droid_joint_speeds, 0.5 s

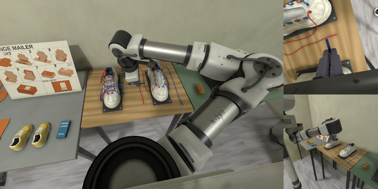R joints 68 104 -81 130 -85 97 158, 623 -57 192, 11 -23 -97, -99 10 -13, 4. Torso joints 616. Base. Head -9 54. Camera 243 -12 618, 59 -10 -80, -16 -99 0

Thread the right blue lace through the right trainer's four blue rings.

[0.29, 0.34, 0.55, -0.06, 0.00, 0.31, -0.60, 1.00, -0.001, 0.000, 0.000, 0.000, 0.00, 0.00]
